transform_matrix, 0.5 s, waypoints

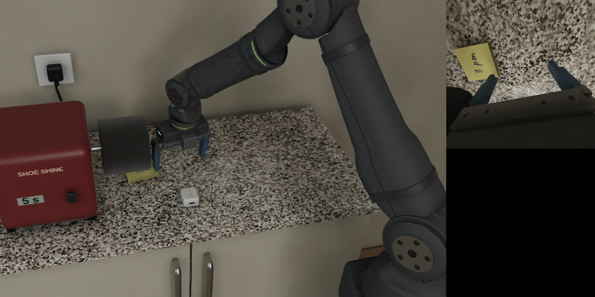R 336 -506 34, 4 -17 -98, -98 -22 0, 110. Camera 541 514 864, -23 -76 -61, -96 26 5
matrix: 0.212 -0.976 0.039 0.336 -0.961 -0.216 -0.172 -0.506 0.177 -0.001 -0.984 0.034; gripper: 0.110

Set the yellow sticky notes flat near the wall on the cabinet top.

matrix: 0.707 -0.696 0.127 0.341 -0.685 -0.718 -0.122 -0.510 0.176 0.000 -0.984 0.045
